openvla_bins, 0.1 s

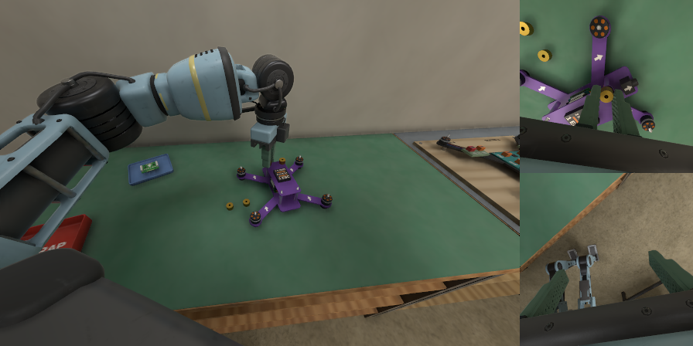R 394 115 139, 0 72 69, 95 22 -24, 110. L 24 -35 482, 0 73 68, 43 -62 66, 17. Base. Head 19 44. Camera 385, 0 -72 -69

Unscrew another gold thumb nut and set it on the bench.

128 128 128 128 128 128 255 128 128 128 128 98 99 29 128 128 128 128 128
